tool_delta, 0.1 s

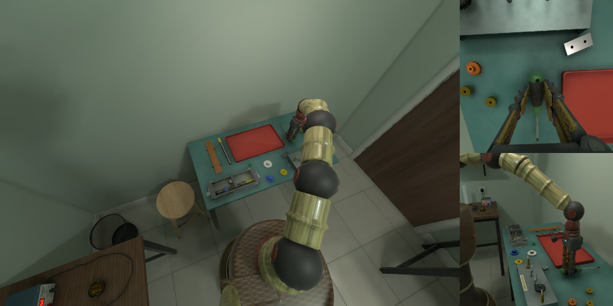R 430 947 756, 0 100 -1, -94 0 -35, 32. Base. Camera 1738, 0 84 55, 100 0 0

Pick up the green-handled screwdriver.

R507528456500500503468 B500500500
